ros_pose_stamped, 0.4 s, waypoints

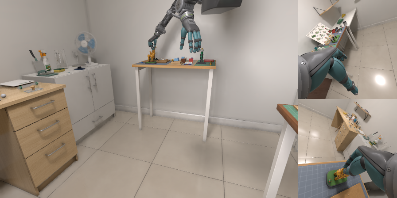R 429 -536 972, 0 0 -100, 86 50 0, 0, tips 14 39 125, 20 54 126, 6 43 74, -10 40 66. L 273 408 1017, 7 -4 -100, 27 -96 6, 96, tips 15 12 123, 21 -106 124, 4 -106 125, -13 -107 122. Base. Camera 443 1232 1063, 3 -94 -34, -100 -1 -3
right_pose: {position: {x: 0.4291, y: -0.5357, z: 0.9722}, orientation: {x: -0.499, y: -0.867, z: -0.002, w: 0.000}}
right_gripper: {position: 0.0000}
right_thumb: {thumb_x: 0.0142, thumb_y: 0.0386, thumb_z: 0.1251}
right_index: {index_x: 0.0203, index_y: 0.0544, index_z: 0.1261}
right_middle: {middle_x: 0.0057, middle_y: 0.0431, middle_z: 0.0740}
right_ring: {ring_x: -0.0097, ring_y: 0.0400, ring_z: 0.0659}
left_pose: {position: {x: 0.2731, y: 0.4082, z: 1.0168}, orientation: {x: 0.989, y: 0.138, z: 0.034, w: 0.025}}
left_gripper: {position: 0.0960}
left_thumb: {thumb_x: 0.0150, thumb_y: 0.0120, thumb_z: 0.1231}
left_index: {index_x: 0.0211, index_y: -0.1056, index_z: 0.1242}
left_middle: {middle_x: 0.0040, middle_y: -0.1062, middle_z: 0.1253}
left_ring: {ring_x: -0.0126, ring_y: -0.1069, ring_z: 0.1215}
base: {forward: 0.0000, left: 0.0000, turn_left: 0.000}

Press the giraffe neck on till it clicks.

right_pose: {position: {x: 0.4281, y: -0.5357, z: 0.9728}, orientation: {x: -0.499, y: -0.867, z: 0.001, w: 0.002}}
right_gripper: {position: 0.0004}
right_thumb: {thumb_x: 0.0155, thumb_y: 0.0387, thumb_z: 0.1240}
right_index: {index_x: 0.0212, index_y: 0.0555, index_z: 0.1258}
right_middle: {middle_x: 0.0057, middle_y: 0.0432, middle_z: 0.0741}
right_ring: {ring_x: -0.0097, ring_y: 0.0400, ring_z: 0.0660}
left_pose: {position: {x: 0.2723, y: 0.4092, z: 1.0168}, orientation: {x: 0.990, y: 0.138, z: 0.034, w: 0.025}}
base: {forward: 0.0001, left: 0.0004, turn_left: 0.000}
